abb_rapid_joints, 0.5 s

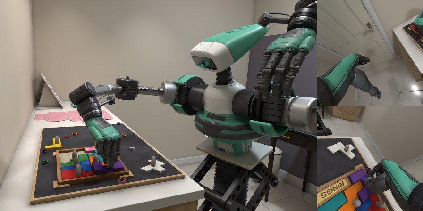R joints 110 26 -94 66 129 -77 -69, 580 -40 62, -1 -1 -100, -26 96 -1, 4, tips 16 33 124, 16 58 125, 7 46 63, -10 43 56, -22 42 51. L joints 109 81 -40 116 94 -108 33, 402 348 308, 0 0 -100, -100 0 0, 96, tips 15 12 123, 21 -106 124, 4 -106 125, -13 -107 122, -28 -104 102. Torso joints 157. Base. Camera 902 573 348, -63 -76 -16, -77 63 4
T_ROB_R: MoveAbsJ [109.6,25.8,-93.9,65.8,129.1,-76.9,-68.9], vmax, fine, tool0;
T_ROB_R: g_MoveTo 3.8;
T_ROB_R: Set_thumb [16.0,33.0,123.8];
T_ROB_R: Set_index [16.0,58.1,125.4];
T_ROB_R: Set_middle [6.7,45.6,62.6];
T_ROB_R: Set_ring [-10.0,43.3,55.6];
T_ROB_R: Set_little [-21.8,41.6,51.1];
T_ROB_L: MoveAbsJ [108.7,81.4,-40.0,115.7,93.8,-108.2,33.0], vmax, fine, tool0;
T_ROB_L: g_MoveTo 96.0;
T_ROB_L: Set_thumb [15.1,12.0,123.1];
T_ROB_L: Set_index [21.1,-105.7,124.2];
T_ROB_L: Set_middle [4.0,-106.2,125.3];
T_ROB_L: Set_ring [-12.5,-106.9,121.6];
T_ROB_L: Set_little [-28.1,-104.4,102.2];
Set_torso [157.1];
Set_base [0.0,0.0,0.0];

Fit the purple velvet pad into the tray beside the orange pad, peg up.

T_ROB_R: MoveAbsJ [108.3,26.0,-93.9,66.1,128.3,-76.0,-69.4], vmax, fine, tool0;
T_ROB_R: g_MoveTo 0.0;
T_ROB_R: Set_thumb [17.3,44.1,120.3];
T_ROB_R: Set_index [17.1,46.9,121.8];
T_ROB_R: Set_middle [6.7,44.8,63.3];
T_ROB_R: Set_ring [-10.1,43.6,55.3];
T_ROB_R: Set_little [-21.3,41.1,50.9];
Set_base [-0.1,0.0,0.0];
